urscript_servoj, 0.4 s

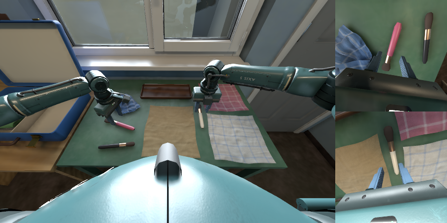R joints 86 36 -100 91 -93 78 -123, 493 -166 825, -1 0 -100, -4 -100 0, 42. L joints 69 52 -81 102 76 -86 -59, 451 245 810, -1 0 -100, -95 32 1, 50. Torso joints 343. Base. Head 0 50. Camera 107 0 1267, 65 0 -76, 0 -100 0
servoj([1.5009, 0.6289, -1.7401, 1.5800, -1.6200, 1.3665, -2.1403]) # right
rq_move(158) # right
servoj([1.2050, 0.9017, -1.4116, 1.7744, 1.3324, -1.4972, -1.0276]) # left
rq_move(140) # left
set_torso([0.343])
set_base([0.000, 0.000, 0.0000])
set_head([0.0012, 0.8690])

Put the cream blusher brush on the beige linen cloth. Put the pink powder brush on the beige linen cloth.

servoj([1.4652, 0.6245, -1.7513, 1.5324, -1.6420, 1.3305, -2.1747]) # right
servoj([1.2009, 0.9028, -1.4130, 1.7724, 1.3295, -1.4930, -1.0303]) # left
